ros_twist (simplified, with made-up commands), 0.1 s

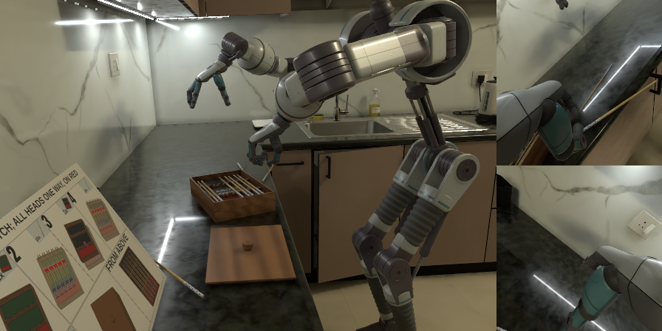R 676 -331 1067, 0 0 -100, 100 0 0, 119, tips 21 -14 152, 30 130 154, 6 130 154. L 520 -37 868, -1 5 -100, -90 44 3, 3, tips 24 -41 133, 27 -75 135, 9 -54 92. Base. Camera 814 1361 1284, -16 -95 -28, -98 18 -4

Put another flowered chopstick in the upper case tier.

right_twist: {linear: {x: 0.000, y: 0.000, z: 0.000}, angular: {x: 0.00, y: 0.00, z: 0.00}}
right_gripper: {position: 0.119}
right_thumb: {thumb_x: 0.000, thumb_y: 0.000, thumb_z: 0.000}
right_index: {index_x: 0.000, index_y: 0.000, index_z: 0.000}
right_middle: {middle_x: 0.000, middle_y: 0.000, middle_z: 0.000}
left_twist: {linear: {x: -0.012, y: -0.002, z: -0.013}, angular: {x: -0.09, y: 0.00, z: 0.12}}
left_gripper: {position: 0.003}
left_thumb: {thumb_x: 0.000, thumb_y: 0.000, thumb_z: 0.000}
left_index: {index_x: 0.000, index_y: 0.000, index_z: 0.000}
left_middle: {middle_x: 0.000, middle_y: 0.000, middle_z: 0.000}
cmd_vel: {linear: {x: 0.000, y: 0.000}, angular: {z: 0.00}}
